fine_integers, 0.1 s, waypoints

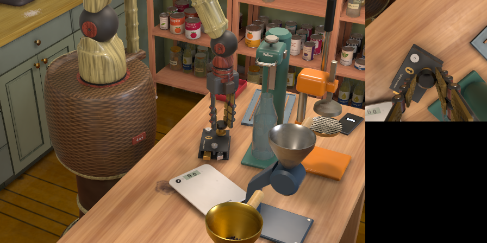R 434 156 87, 0 -1 -100, 33 94 -1, 40. Camera 1482 -1096 1116, -59 61 -53, 72 70 -1
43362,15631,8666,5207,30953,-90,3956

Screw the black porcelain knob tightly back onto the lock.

43362,15670,8529,9824,29774,-6,3574
